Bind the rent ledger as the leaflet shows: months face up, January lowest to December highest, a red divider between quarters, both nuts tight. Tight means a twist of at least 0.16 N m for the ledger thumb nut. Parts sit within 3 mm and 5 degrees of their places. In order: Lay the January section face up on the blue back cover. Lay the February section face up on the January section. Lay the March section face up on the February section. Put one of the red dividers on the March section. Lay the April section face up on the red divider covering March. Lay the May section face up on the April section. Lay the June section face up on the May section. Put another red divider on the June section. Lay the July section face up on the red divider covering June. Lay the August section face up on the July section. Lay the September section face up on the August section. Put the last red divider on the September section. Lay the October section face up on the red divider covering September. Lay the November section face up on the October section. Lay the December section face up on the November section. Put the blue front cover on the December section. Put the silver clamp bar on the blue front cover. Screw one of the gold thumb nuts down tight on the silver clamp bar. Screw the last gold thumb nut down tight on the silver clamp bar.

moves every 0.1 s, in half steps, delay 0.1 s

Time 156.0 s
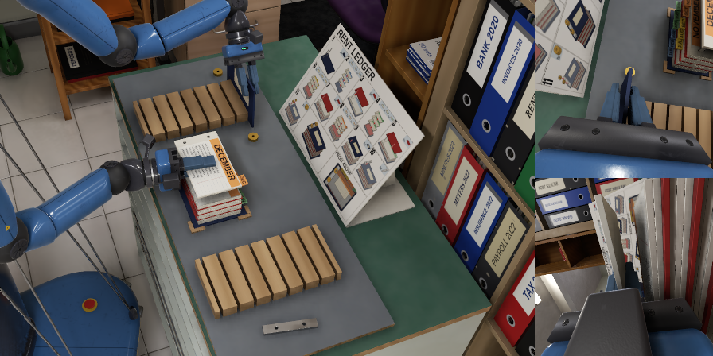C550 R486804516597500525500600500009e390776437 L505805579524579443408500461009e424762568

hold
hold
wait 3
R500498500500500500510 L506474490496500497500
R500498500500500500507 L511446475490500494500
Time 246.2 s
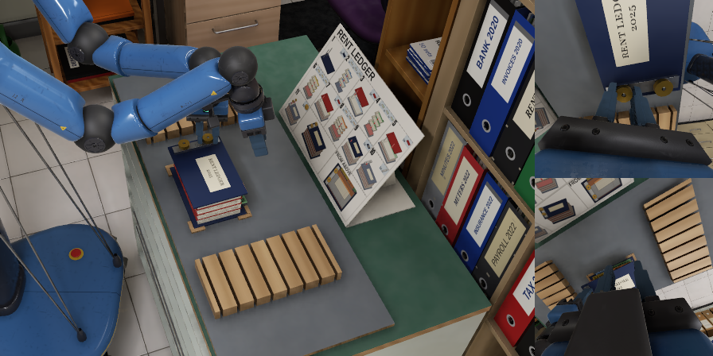C550 R512775504522597504511501401034e428753490 L480805536500600500402500518026e409762568

L500498500500618500500
L500498500500618500500
L500498500500616500500
L500498500499616498500
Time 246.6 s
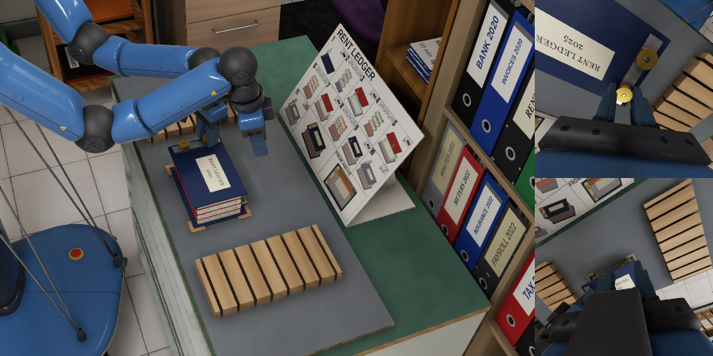C550 R512775504522597504511501401034e428753490 L480805536500600500451500587026e409762568

L500498500499616498500
L500498500500616500500
L500498500500616500500
L500498500500616500500
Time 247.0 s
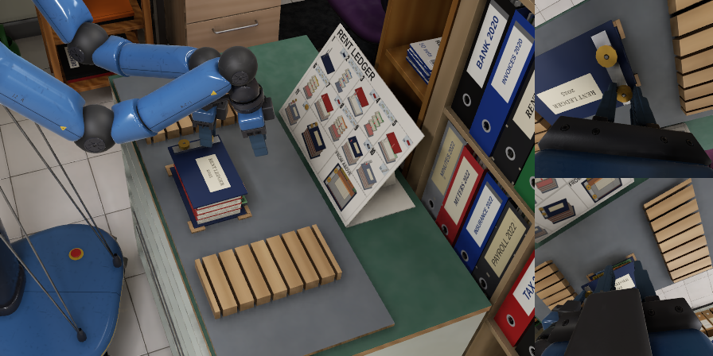C550 R512775504522597504511501401034e428753490 L480805536500600500536500593025e408762568

L500498500500616500500
L500498500499616498500
L500498500499616498500
L498498501502616499500
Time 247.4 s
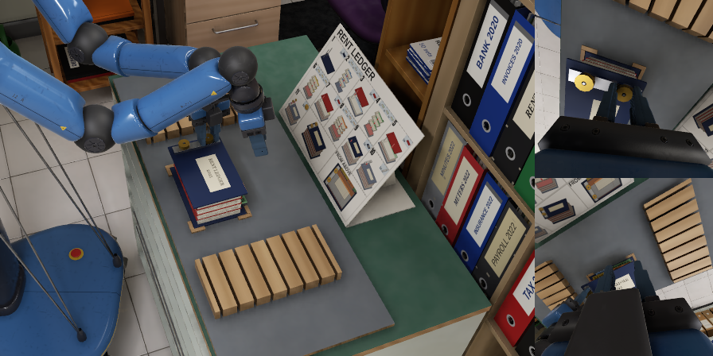C550 R512775503522597504511501401034e428753490 L480805536500600499595500532024e408762568

L498498501502618499500
L498498501500618500500
L500498500500618500500
L500498500500618500500
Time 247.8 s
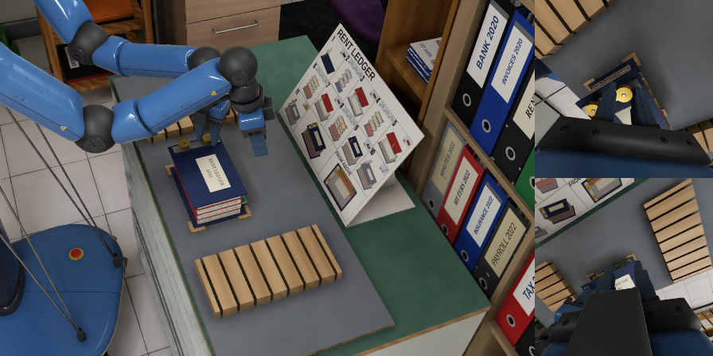C550 R512775504522597504511501401034e428753490 L480805536500600500585500447026e408762568

L499498498499618498500
L497498499499610498500
L500500500500570500500
L500500500500526500500
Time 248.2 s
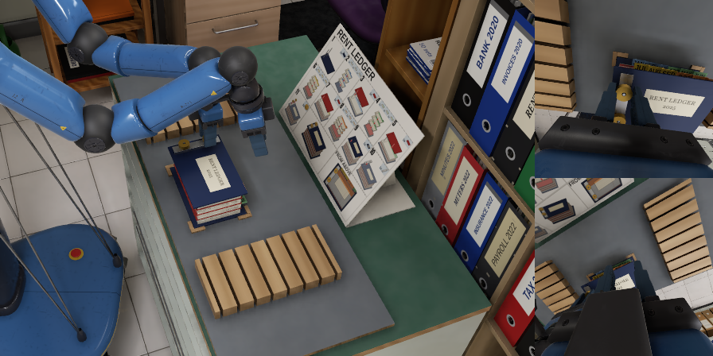C550 R512775504522597504511501401034e428753490 L480805536500600500528500404026e408762568

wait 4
R500500500 L502500499
hold
hold
R502500499 L502500499500522500500
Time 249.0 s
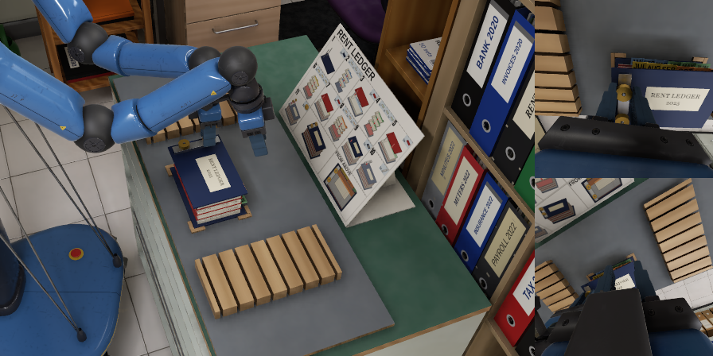C550 R512775504522597504511501401034e428753490 L480805536500600500526500404025e408762568

L502500499500540500500
L500500500500530500500
L499500498
hold
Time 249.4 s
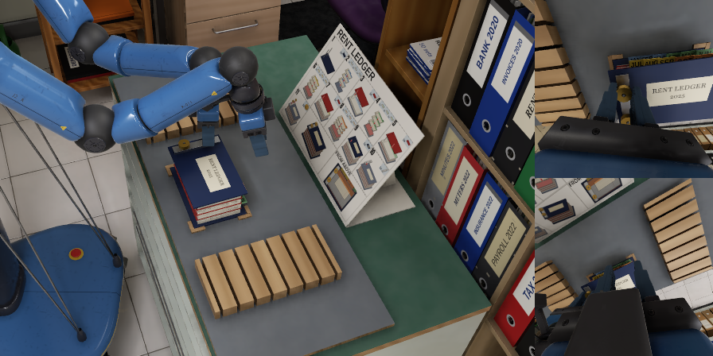C550 R512775504522597504511501401034e428753490 L480805536500600500508500400024e409762568

hold
L499500498499504498512
hold
hold
hold
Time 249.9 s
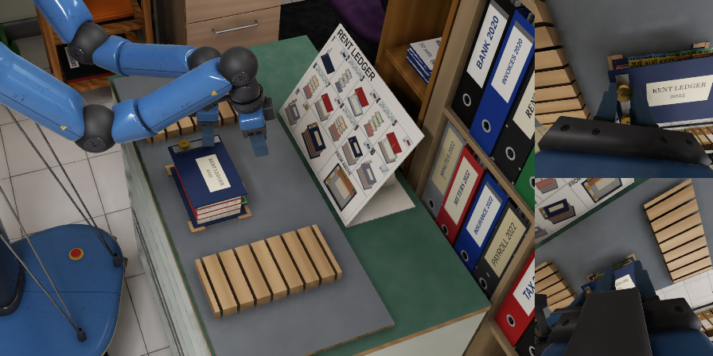C550 R512775504522597504511501401034e428753490 L480805536500600499507499400036e408762568

hold
hold
L505486504
L512466509499498498500
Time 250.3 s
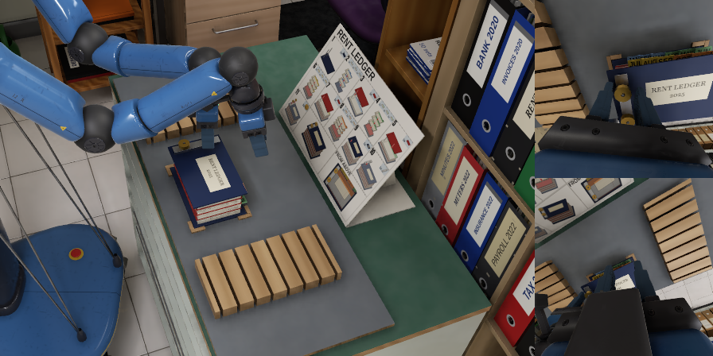C550 R512775503522597504511501401034e428753490 L481804536500600499506499400036e409762568

L531448519499494494500
L553438532497488490500
L568430540495486487500
L573430544495486487500
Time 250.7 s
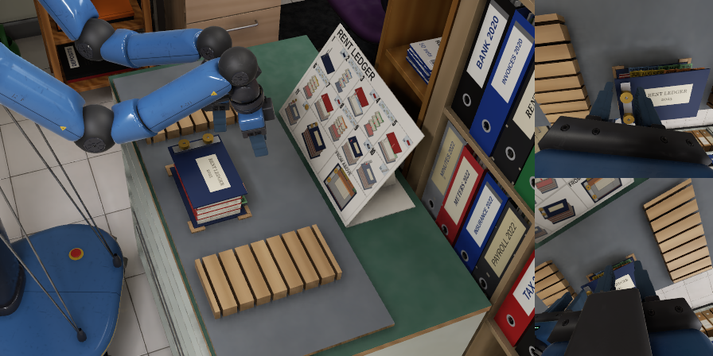C550 R512775503522597504511501401034e428753490 L491791542508600497514496401036e415758570

L566438541496488489500
L550450532497490490500
L531466519498494492500
L514484508
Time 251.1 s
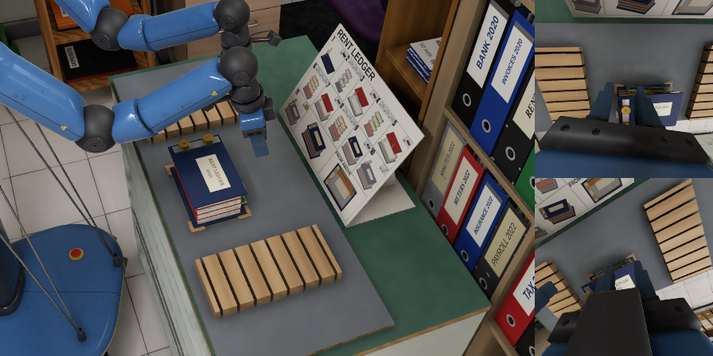C550 R512775504522597504511501401034e428753490 L503780550515599495521492403036e422753572

hold
hold
hold
hold
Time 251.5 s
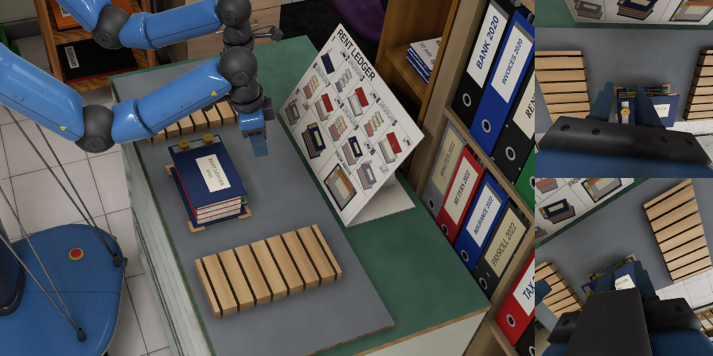C550 R512775503522597504511501401034e428753490 L503780550515599495521492402036e423753572

hold
hold
hold
hold
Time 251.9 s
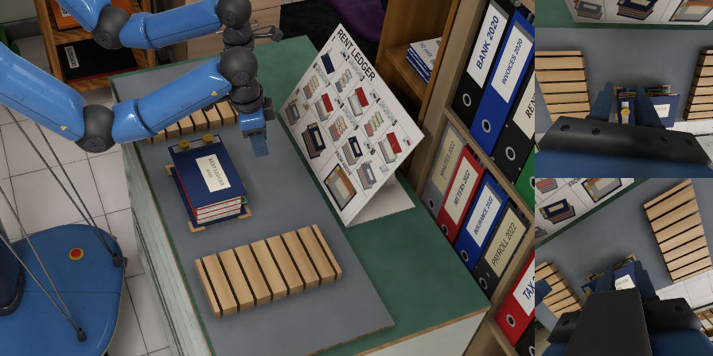C550 R512775504522597504511501401034e428753490 L503780550515599495521492402036e423753572

hold
hold
hold
hold
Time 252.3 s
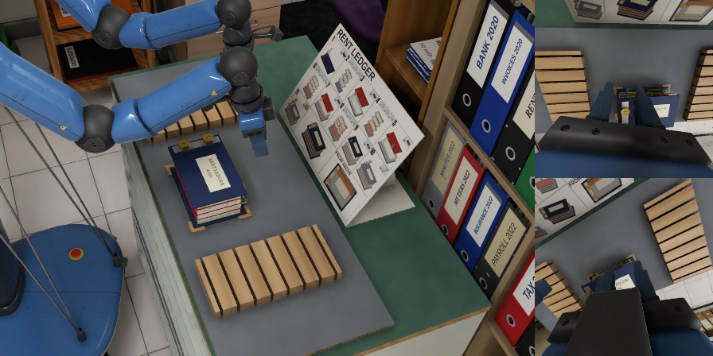C550 R512775503522597504511501401034e428753490 L503780550515599495521492402036e423753572

done
